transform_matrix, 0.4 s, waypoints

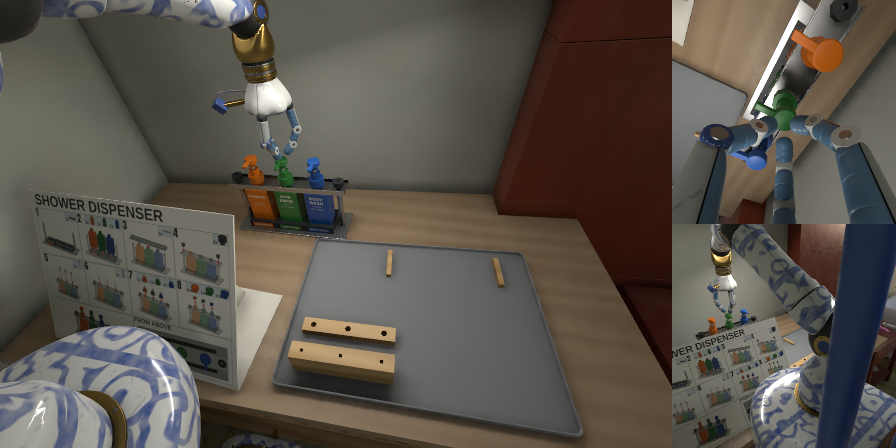R 635 -56 217, 0 0 -100, 100 -4 0, 15, tips 0 -16 146, 14 8 147, -13 8 147. Base. Camera 77 -324 538, 71 21 -68, 20 -98 -9
matrix: 0.038 0.999 0.000 0.635 0.999 -0.038 -0.005 -0.056 -0.005 0.000 -1.000 0.217; gripper: 0.015; thumb: 0.000 -0.016 0.146; index: 0.014 0.008 0.147; middle: -0.013 0.008 0.147
base: 0.000 0.000 0.000

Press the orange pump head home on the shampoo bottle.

matrix: -0.669 0.744 -0.003 0.639 0.744 0.669 -0.004 0.001 -0.001 -0.005 -1.000 0.217; gripper: 0.002; thumb: 0.000 -0.010 0.145; index: 0.007 0.004 0.145; middle: -0.007 0.004 0.145
